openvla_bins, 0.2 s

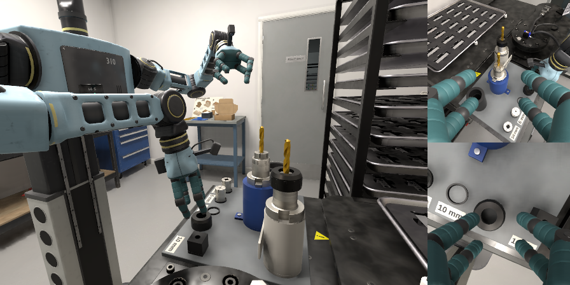R -44 138 481, 25 93 25, 10 23 -97, 40, tips 18 -29 131, 19 28 131, -19 28 131, -19 -28 131. L 65 -193 600, 19 73 -65, -98 8 -19, 49, tips 19 32 131, 19 -33 131, -19 -33 131, -19 32 131. Base. Camera 325, -4 -97 -24

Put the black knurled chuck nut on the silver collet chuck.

132 114 132 130 153 154 104 128 128 128 128 128 128 128 128 128 128 128 128 128 128 128 128 128 128 111 128 128 128 128 128 128 128 128 128 128 128 128 128 128 128
